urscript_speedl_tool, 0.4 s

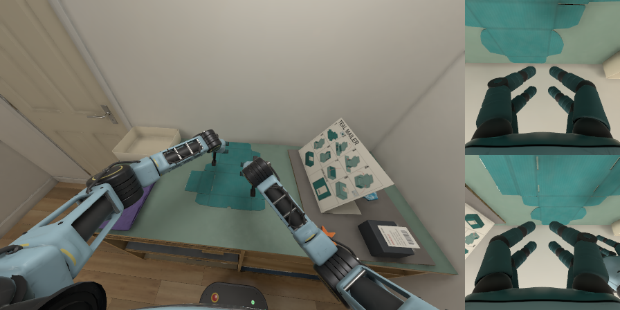R 86 528 410, 6 77 64, -100 0 10, 20, tips 19 -18 131, 19 18 131, -19 18 131, -19 -18 131. L -68 551 567, 6 77 63, -100 0 10, 19, tips 19 18 131, 19 -18 131, -19 -18 131, -19 18 131. Base. Camera 750, 0 73 68, 100 0 0

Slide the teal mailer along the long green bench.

speedl(in_tool([0.059, 0.000, 0.070, 0.00, 0.00, 0.00]), a=5) # right
rq_move(209) # right
set_thumb([0.000, 0.000, 0.000]) # right
set_index([0.000, 0.000, 0.000]) # right
set_middle([0.000, 0.000, 0.000]) # right
set_ring([0.000, 0.000, 0.000]) # right
speedl(in_tool([0.058, 0.000, 0.070, 0.00, 0.00, 0.00]), a=5) # left
rq_move(211) # left
set_thumb([0.000, 0.000, 0.000]) # left
set_index([0.000, 0.000, 0.000]) # left
set_middle([0.000, 0.000, 0.000]) # left
set_ring([0.000, 0.000, 0.000]) # left
set_base([0.000, 0.000, 0.000])
